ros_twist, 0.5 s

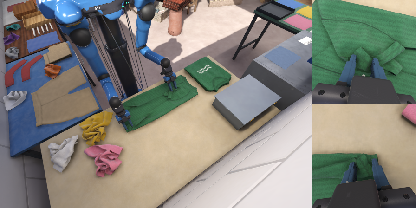R 473 -230 833, 47 1 -89, 1 -100 0, 36. L 375 243 839, 53 1 -85, 1 -100 0, 36. Base. Camera 948 -224 1792, -47 23 -85, 53 85 -6

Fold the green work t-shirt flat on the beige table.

right_twist: {linear: {x: -0.013, y: 0.014, z: 0.086}, angular: {x: -0.03, y: 0.19, z: 0.19}}
right_gripper: {position: 0.040}
left_twist: {linear: {x: 0.012, y: -0.018, z: 0.091}, angular: {x: -0.03, y: 0.22, z: 0.19}}
left_gripper: {position: 0.041}
cmd_vel: {linear: {x: 0.000, y: 0.000}, angular: {z: 0.000}}
